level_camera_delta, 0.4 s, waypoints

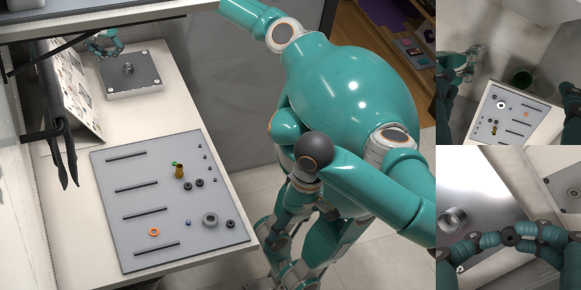R -284 1280 1549, 1 100 0, -97 1 24, 13, tips 0 -16 129, 12 15 130, -12 15 130. L 222 1030 728, 1 100 0, -76 1 -65, 126, tips 0 75 145, 12 -74 147, -12 -74 147. Base. Camera 1350, 5 74 68, 100 -6 0

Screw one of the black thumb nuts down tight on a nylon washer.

R483513526500497501487t500506497i500496498m500496498 L500500500 B500500500
